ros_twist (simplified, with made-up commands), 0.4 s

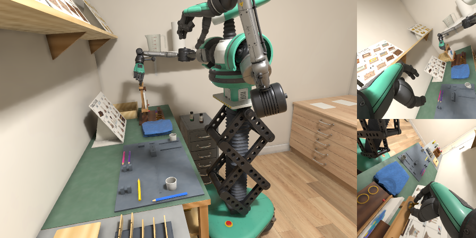R 490 -491 1070, 22 -10 -97, -3 99 -11, 6, tips 15 32 124, 16 62 125, 7 44 74, -10 40 66, -21 39 60. L 301 303 1325, 30 -40 -87, -51 70 -50, 57, tips 15 -11 124, 23 -83 126, 6 -82 126, -10 -40 66, -21 -39 59. Base. Camera 488 1038 1315, -16 -93 -34, -98 19 -8

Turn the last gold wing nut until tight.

right_twist: {linear: {x: 0.002, y: -0.002, z: 0.001}, angular: {x: 0.08, y: 0.13, z: -1.92}}
right_gripper: {position: 0.006}
right_thumb: {thumb_x: 0.000, thumb_y: 0.000, thumb_z: 0.000}
right_index: {index_x: 0.000, index_y: 0.000, index_z: 0.000}
right_middle: {middle_x: 0.000, middle_y: 0.000, middle_z: 0.000}
right_ring: {ring_x: 0.000, ring_y: 0.000, ring_z: 0.000}
right_little: {little_x: 0.000, little_y: 0.000, little_z: 0.000}
left_twist: {linear: {x: 0.000, y: 0.000, z: 0.000}, angular: {x: 0.00, y: 0.00, z: 0.00}}
left_gripper: {position: 0.057}
left_thumb: {thumb_x: 0.000, thumb_y: 0.000, thumb_z: 0.000}
left_index: {index_x: 0.000, index_y: 0.000, index_z: 0.000}
left_middle: {middle_x: 0.000, middle_y: 0.000, middle_z: 0.000}
left_ring: {ring_x: 0.000, ring_y: 0.000, ring_z: 0.000}
left_little: {little_x: 0.000, little_y: 0.000, little_z: 0.000}
cmd_vel: {linear: {x: 0.000, y: 0.000}, angular: {z: 0.000}}
